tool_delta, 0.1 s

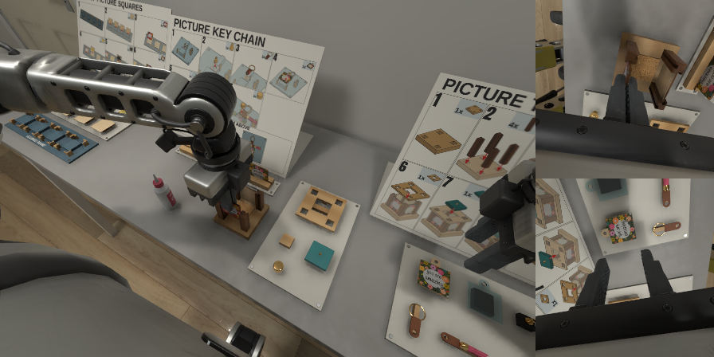R 294 320 139, -1 100 0, -49 0 -87, 40. L -73 375 255, 0 100 0, 50 0 87, 2. Base. Head 25 50. Camera 461, 0 77 64, 100 0 0

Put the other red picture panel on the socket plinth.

R500500500 L500500506500500500498 B500500500 E500500
